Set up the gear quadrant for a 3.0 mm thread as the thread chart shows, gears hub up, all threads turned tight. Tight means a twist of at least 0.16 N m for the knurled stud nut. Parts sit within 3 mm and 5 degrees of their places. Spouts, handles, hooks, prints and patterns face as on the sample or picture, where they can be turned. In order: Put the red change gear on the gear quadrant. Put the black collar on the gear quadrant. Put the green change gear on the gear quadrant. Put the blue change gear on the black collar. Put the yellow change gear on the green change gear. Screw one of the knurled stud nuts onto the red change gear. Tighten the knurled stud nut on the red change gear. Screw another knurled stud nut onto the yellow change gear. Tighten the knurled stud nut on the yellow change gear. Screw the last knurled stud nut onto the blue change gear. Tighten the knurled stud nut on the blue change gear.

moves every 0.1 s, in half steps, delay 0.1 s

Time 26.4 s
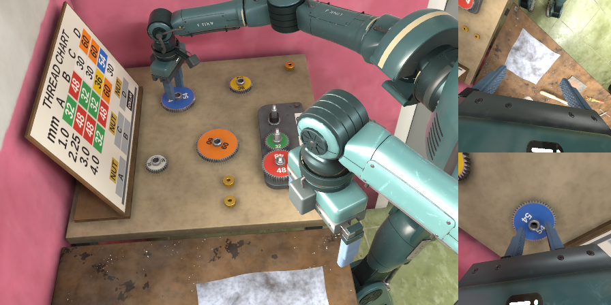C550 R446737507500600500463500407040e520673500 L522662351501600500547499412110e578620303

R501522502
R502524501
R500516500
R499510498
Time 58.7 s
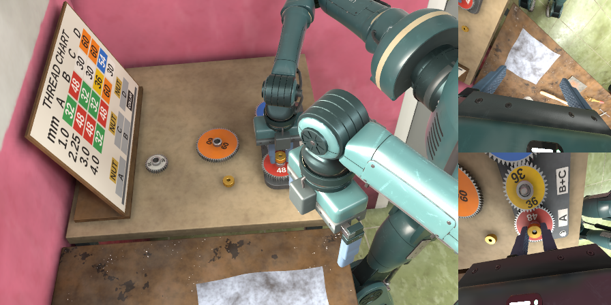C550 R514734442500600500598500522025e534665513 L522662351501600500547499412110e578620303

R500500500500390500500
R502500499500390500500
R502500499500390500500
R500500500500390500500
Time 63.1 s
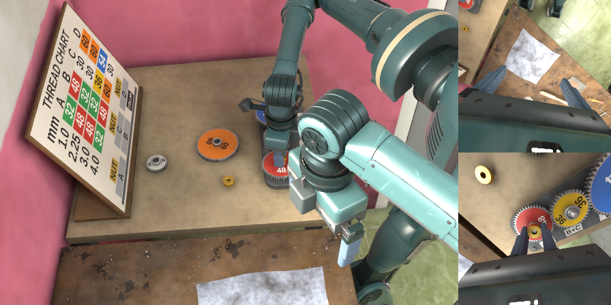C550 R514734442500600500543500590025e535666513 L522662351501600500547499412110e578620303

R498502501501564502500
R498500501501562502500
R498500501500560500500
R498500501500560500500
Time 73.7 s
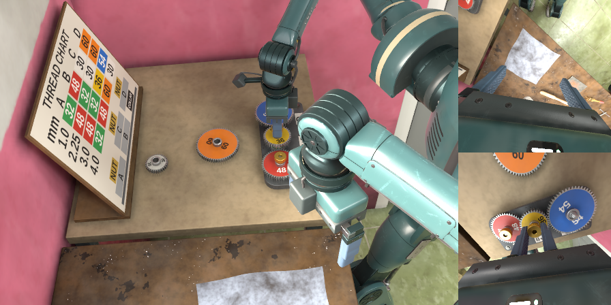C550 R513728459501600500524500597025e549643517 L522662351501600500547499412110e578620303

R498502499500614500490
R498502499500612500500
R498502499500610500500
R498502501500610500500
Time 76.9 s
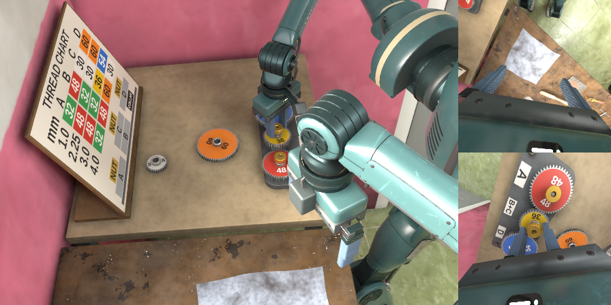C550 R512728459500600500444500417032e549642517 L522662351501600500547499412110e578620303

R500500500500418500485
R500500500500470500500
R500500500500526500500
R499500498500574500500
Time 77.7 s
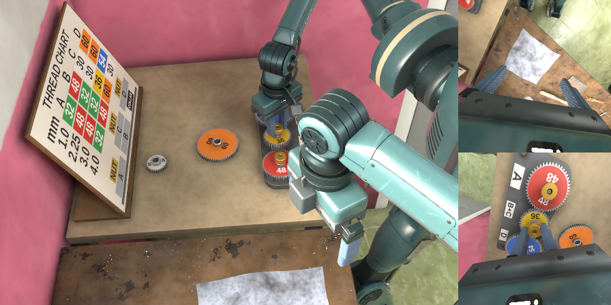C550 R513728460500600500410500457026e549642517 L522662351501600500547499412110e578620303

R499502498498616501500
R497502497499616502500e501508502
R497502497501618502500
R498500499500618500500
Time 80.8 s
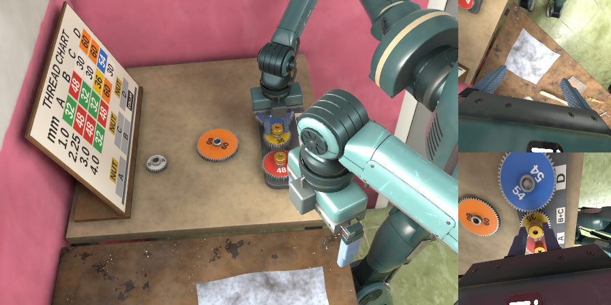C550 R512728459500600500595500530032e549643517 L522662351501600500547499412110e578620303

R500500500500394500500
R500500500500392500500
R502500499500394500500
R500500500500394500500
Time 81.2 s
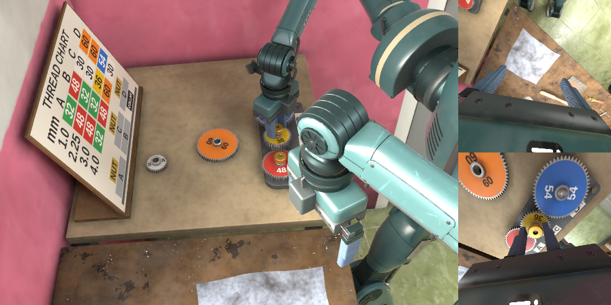C550 R512728459500600500548500588032e549642517 L522662351501600500547499412110e578620303

R500500500500392500500
R500500500500392500500
R500500500500394500500e503504503
R500500500500392500500
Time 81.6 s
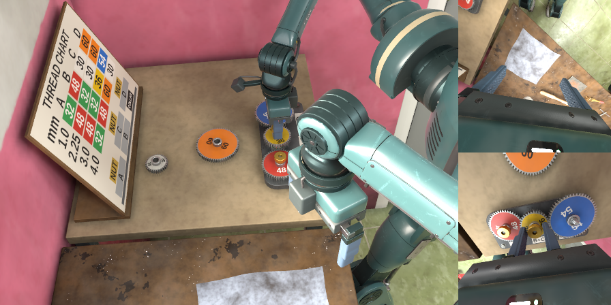C550 R512728459500600501473500596032e549642517 L522662351501600500547499412110e578620303

R500500500500392500500
R500500500500394500500
R500500500500392500500
R500500500500392500500
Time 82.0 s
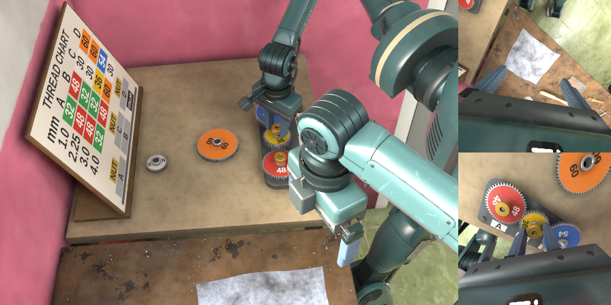C550 R512728459500600500414500551032e549642517 L522662351501600500547499412110e578620303

R500500500500392500500
R500500500500392500500
R500500500500392500500
R500500500500392500500
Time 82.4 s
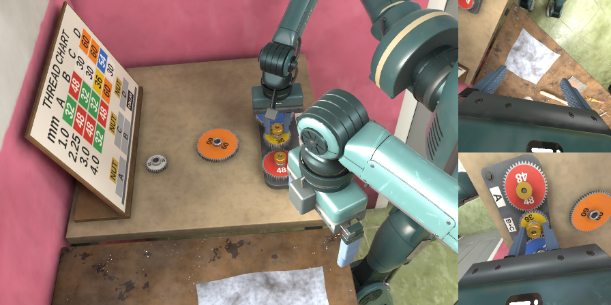C550 R512728459499600500403499476032e549641517 L522662351501600500547499412110e578620303

R500500500502392499500
R500500500502394499500e501504504
R500500500500404500500
R500500500499420498485
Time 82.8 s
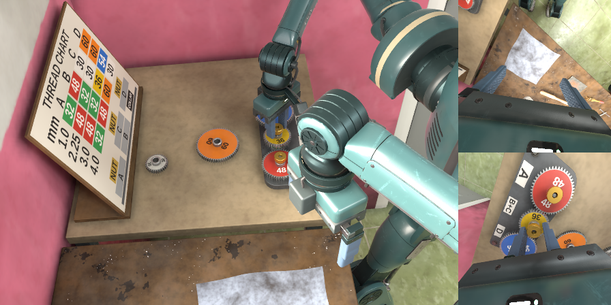C550 R512728459499600500447500415032e549642517 L522662351501600500547499412110e578620303

R500500500500472500500
R500500500500526500500
R499500498500574500500
R499500498500602500500
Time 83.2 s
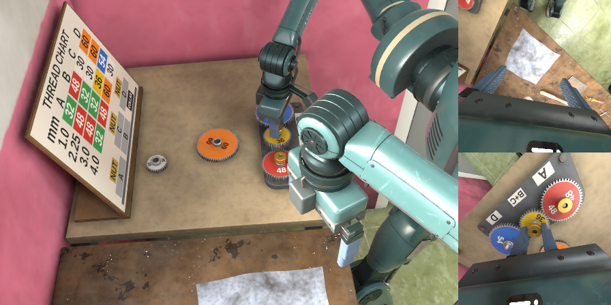C550 R513728460500600500454500411026e549641517 L522662351501600500547499412110e578620303

R499500498500614500500
R499500498500614500500
R499500498500616500500
R498500499498616501500
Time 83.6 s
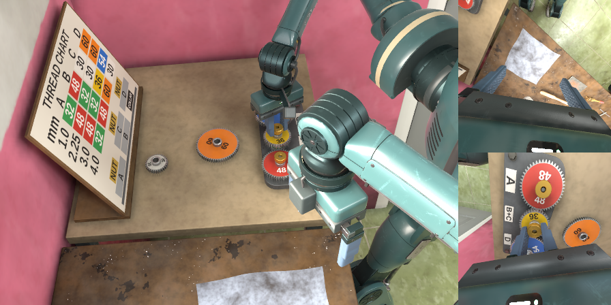C550 R513728460500600500404500471026e549641517 L522662351501600500547499412110e578620303

R498500499499616502500e502506501
R498500499501616502500
R498500499500614500500
R497500497501616502500
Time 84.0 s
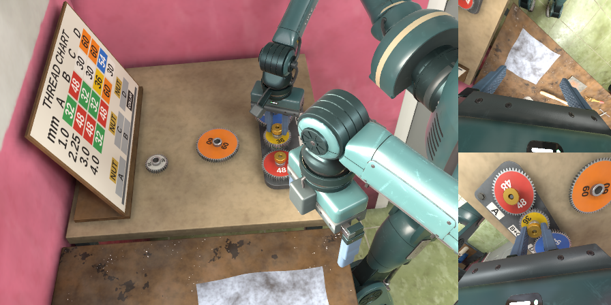C550 R513728460500600500414500550026e549642517 L522662351501600500547499412110e578621303

R496500499501618502500
R496500499499614502500
R496500499501616502500
R496500499501616502500
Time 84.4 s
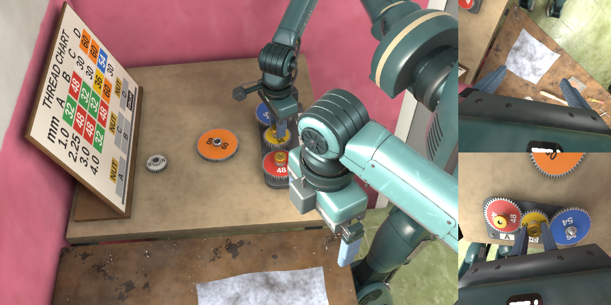C550 R513729460500600500478500598026e549642517 L522662351501600500547499412110e578621303

R496500499501618502500
R496500499501618502500
R496500499501614502500
R496500501501614502500e503506503
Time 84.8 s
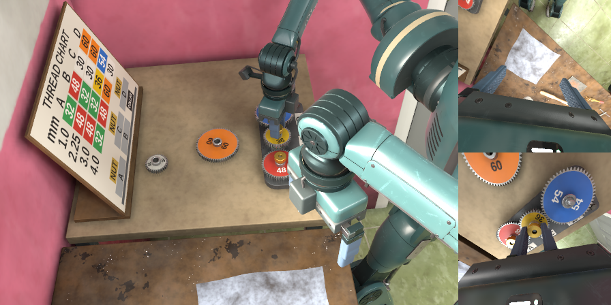C550 R513729459501600500557499582026e549642517 L522662351501600500547499412110e578621303

R496502501501616502500
R496502501500616500500
R496502501500616500500
R496502501501610502500
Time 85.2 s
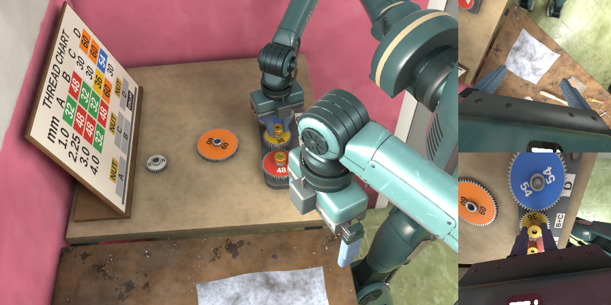C550 R513729459501600500599499514026e549643517 L522662351501600500547499412110e578621303

R498500501501572502500
R498500501500528500500
hold
hold
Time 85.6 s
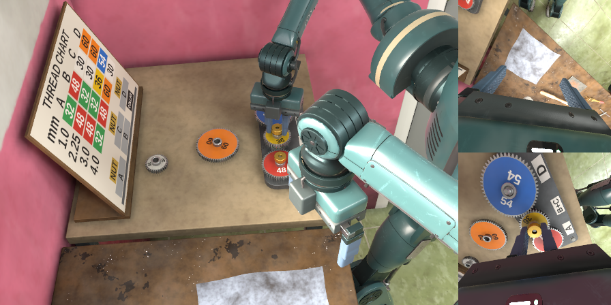C550 R513729459501600500596499472026e549643517 L522662351501600500547499412110e578621303

R498500501500478500510
R498500501500452500506
R500502500500424500500
R501502502500406500500
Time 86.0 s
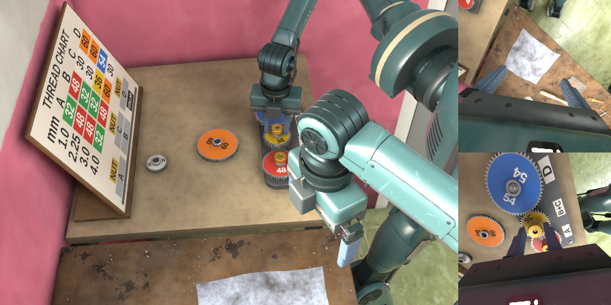C550 R512729459501600500600499494032e549643517 L522662351501600500547499412110e578621303

R500500500500396500500
R500498500500394500500
R500500500500392500500
R500500500500392500500
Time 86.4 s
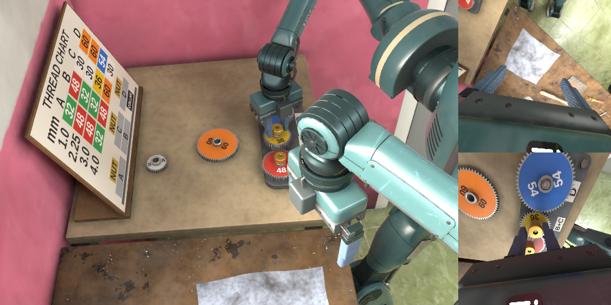C550 R512729459501600500577499564032e549642517 L522662351501600500547499412110e578621303

R500500500500394500500e501504502
R500500500500394500500
R500500500500392500500
R500500500500392500500
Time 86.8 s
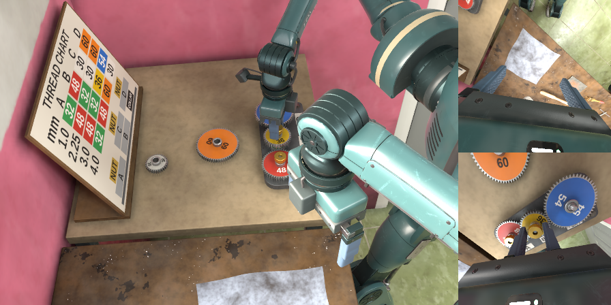C550 R512729459500600500511500599032e549643517 L522662351501600500547499412110e578620303

R500500500500392500500
R500500500500392500500
R500500500500392500500
R500500500500392500500
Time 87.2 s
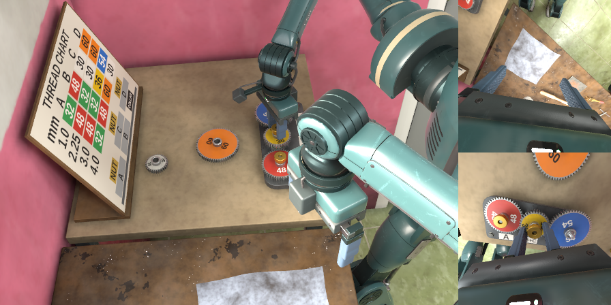C550 R512729459500600501447500585032e549642517 L522662351501600500547499412110e578620303

R500500500500392500500
R500500500500394500500
R500500500500392500500e502504501
R500500500500392500500
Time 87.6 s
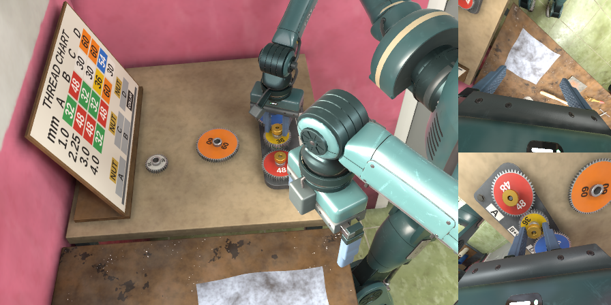C550 R512729459499600500401499514032e549642517 L522662351501600500547499412110e578621303

R500500500500394500500
R500500500500392500500
R500500500500392500500
R500500500502394499500
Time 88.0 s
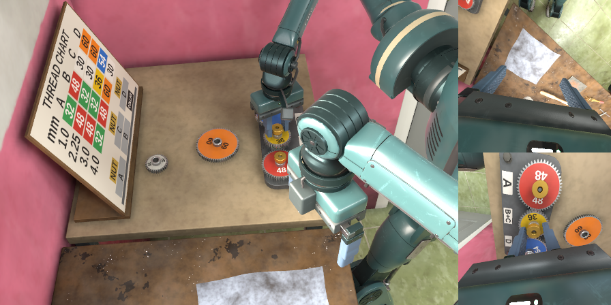C550 R512729459499600500419499441032e549641517 L522662351501600500547499412110e578621303

R500500500502402499500
R500500500499420498485
R500500500499470498500
R500500500500526500500
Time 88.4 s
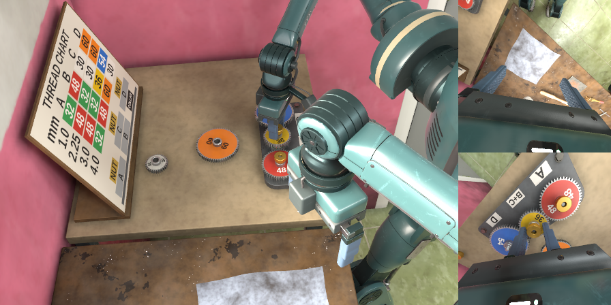C550 R512729459500600500469500405028e549641516 L522662351501600500547499412110e578621303

R499500498500572500500
R499500498500596500500
R499500498500604500500
R499500498501606502500e501506504
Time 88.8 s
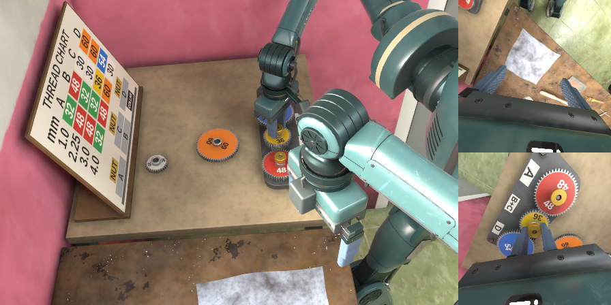C550 R513729460500600500426500433025e549641516 L522662351501600500547499412110e578621303

R499500498501608502500
R498500499498608501500
R498500499498608501500
R498500499501608502500
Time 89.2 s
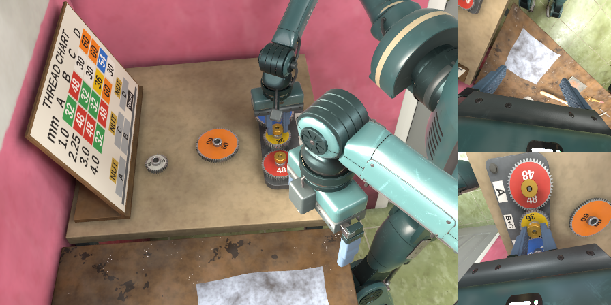C550 R513729460500600500400500503025e549642517 L522662351501600500547499412110e578620303

R498500499501606502500
R498500499501606502500
R498500499501608502500
R496500499501606502500
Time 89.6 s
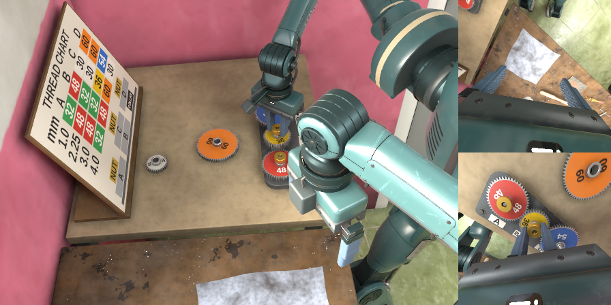C550 R513729460501600500430500571025e549642517 L522662351501600500547499412110e578620303

R496500499501606502500
R496500499501606502500
R496500499501606502500e501508502
R496500499501606502500
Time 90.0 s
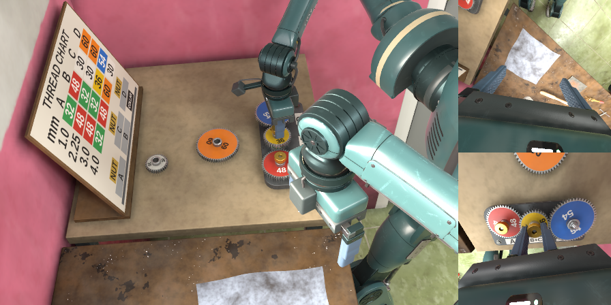C550 R513729459501600500498500600025e549642517 L522662351501600500547499412110e578620303

R496500499501608502500
R496500499501606502500
R496500501501590502500
R496500501500574500500
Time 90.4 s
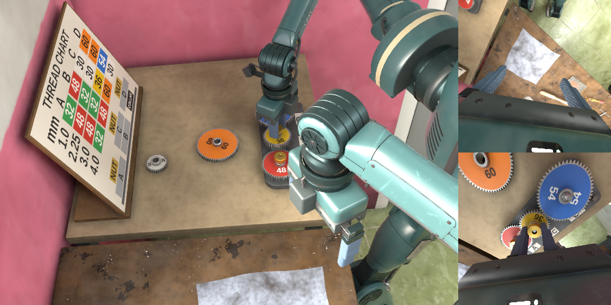C550 R513729459501600500566500575025e549643517 L522662351501600500547499412110e578620303

R496500501500564500500
R496500501501562502500
R496500501500562500500
R496500501500560500500
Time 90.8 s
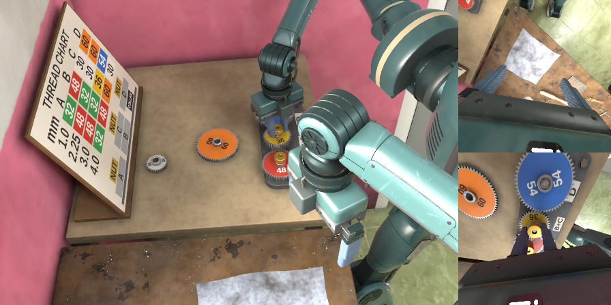C550 R513729459500600500592500538025e549643517 L522662351501600500547499412110e578620303

R496500501500548500500
R500500500500498500500
hold
hold
